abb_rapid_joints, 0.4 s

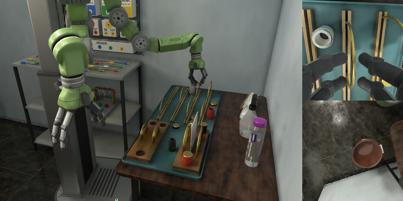R joints 70 -32 86 61 116 153 -16, 202 -535 275, 0 0 -100, 48 88 0, 126, tips 18 -74 147, 18 74 147, -18 74 147, -18 -74 147. L joints 16 15 13 68 151 106 -60, 559 318 97, 15 -4 -99, 97 -17 15, 13, tips 18 15 147, 18 -14 146, -18 -15 147, -18 15 147. Torso joints 775. Base. Camera 511 -1138 698, -14 88 -45, 99 16 -1
T_ROB_R: MoveAbsJ [70.4,-32.3,85.6,61.0,116.0,152.6,-15.7], vmax, fine, tool0;
T_ROB_R: g_MoveTo 126.1;
T_ROB_R: Set_thumb [18.4,-73.8,146.7];
T_ROB_R: Set_index [18.4,73.7,146.7];
T_ROB_R: Set_middle [-18.4,73.7,146.7];
T_ROB_R: Set_ring [-18.4,-73.7,146.7];
T_ROB_L: MoveAbsJ [16.4,14.6,12.7,68.2,150.6,106.5,-60.3], vmax, fine, tool0;
T_ROB_L: g_MoveTo 13.1;
T_ROB_L: Set_thumb [18.4,14.7,146.6];
T_ROB_L: Set_index [18.4,-14.4,146.4];
T_ROB_L: Set_middle [-18.4,-14.9,146.7];
T_ROB_L: Set_ring [-18.4,14.9,146.6];
Set_torso [775.5];
Set_base [0.0,0.0,0.0];

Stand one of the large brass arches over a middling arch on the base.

T_ROB_R: Set_index [18.4,73.6,146.7];
T_ROB_R: Set_middle [-18.4,73.6,146.7];
T_ROB_L: MoveAbsJ [16.3,14.5,12.7,68.3,150.6,106.3,-60.1], vmax, fine, tool0;
T_ROB_L: g_MoveTo 0.2;
T_ROB_L: Set_thumb [18.4,7.7,146.6];
T_ROB_L: Set_index [18.4,-8.4,146.4];
T_ROB_L: Set_middle [-18.4,-7.9,146.7];
T_ROB_L: Set_ring [-18.4,7.8,146.6];
Set_base [0.0,0.1,0.0];
